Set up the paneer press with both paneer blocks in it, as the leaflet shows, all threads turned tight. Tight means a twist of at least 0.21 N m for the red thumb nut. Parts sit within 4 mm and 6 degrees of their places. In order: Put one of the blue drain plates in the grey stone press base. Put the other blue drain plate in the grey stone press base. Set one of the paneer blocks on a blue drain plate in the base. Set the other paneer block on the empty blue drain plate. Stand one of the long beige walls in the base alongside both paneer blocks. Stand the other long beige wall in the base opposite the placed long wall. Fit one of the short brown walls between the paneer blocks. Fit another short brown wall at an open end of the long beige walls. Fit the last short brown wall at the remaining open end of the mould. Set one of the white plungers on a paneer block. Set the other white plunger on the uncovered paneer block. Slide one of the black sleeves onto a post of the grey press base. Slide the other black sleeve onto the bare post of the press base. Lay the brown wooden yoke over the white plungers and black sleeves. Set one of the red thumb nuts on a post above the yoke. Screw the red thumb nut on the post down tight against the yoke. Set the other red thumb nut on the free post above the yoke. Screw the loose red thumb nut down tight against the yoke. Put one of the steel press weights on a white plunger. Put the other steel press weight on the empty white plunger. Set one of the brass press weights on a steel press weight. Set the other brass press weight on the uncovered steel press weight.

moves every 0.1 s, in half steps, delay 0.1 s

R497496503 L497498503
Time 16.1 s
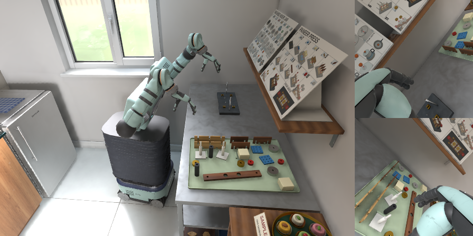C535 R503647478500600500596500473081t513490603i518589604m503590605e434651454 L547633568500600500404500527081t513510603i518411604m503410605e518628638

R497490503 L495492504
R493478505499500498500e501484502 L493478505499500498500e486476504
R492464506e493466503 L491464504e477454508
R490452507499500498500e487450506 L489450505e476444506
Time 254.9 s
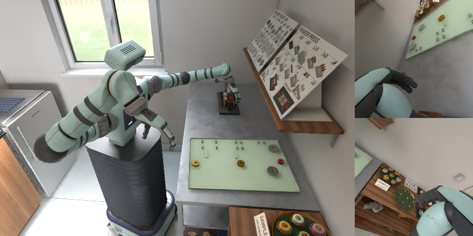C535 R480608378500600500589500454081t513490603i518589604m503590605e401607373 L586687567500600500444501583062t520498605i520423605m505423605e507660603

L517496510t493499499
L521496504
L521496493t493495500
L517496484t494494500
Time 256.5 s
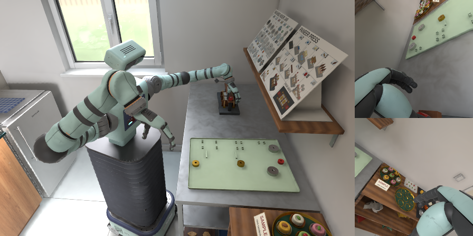C535 R480608378500600500589500454081t513490603i518589604m503590605e401607373 L586687568500600499444501583064t519500605i520423605m505423605e507660603

L517496508t495498500
L520496500t495496500
L520496491t496495500
L516496482t496493501
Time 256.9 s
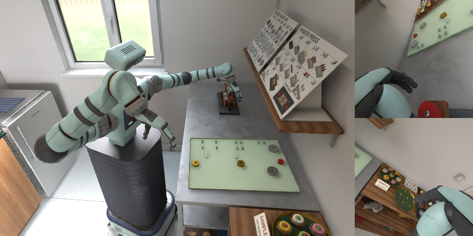C535 R481608378500600500589500454081t513490603i518589604m503590605e401607373 L590687570500600500444500583067t515503604i520423605m505423605e510659601

L509494474t499492501
L501494471t502492501
L490494472t506491501
L479494476t510492501
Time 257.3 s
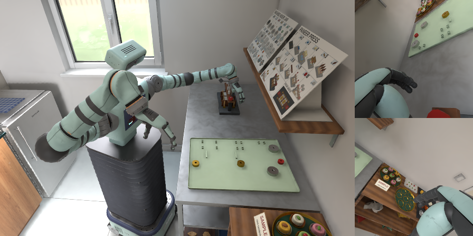C535 R481608378499600500589501454081t513490603i518589604m503590605e401607373 L593687567500600500445500583065t504501603i520423605m505423605e512659598

L470496487t513496501
L469498498t514502501
L472498510t512507501
L476498519t507510501
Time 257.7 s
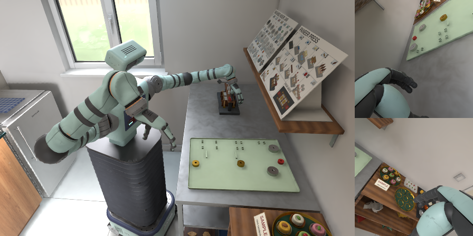C535 R481609377500600500589500454081t513490603i518589604m503590605e400607373 L589687563500600500445500583052t513488604i520423605m505423605e510660601

L476500521t502511500
L476500521t498507500
L487498536t495503499
L501496548t494500500
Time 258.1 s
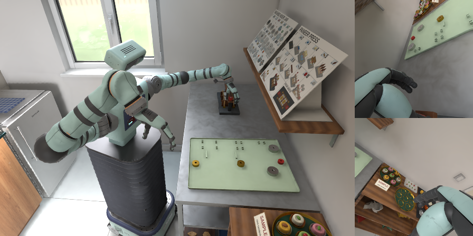C535 R481608378499600500589500454081t513490603i518589604m503590605e401607373 L584687567500600500444500583063t519498605i520423605m505423605e504660605

L503496531
hold
L498496501
hold
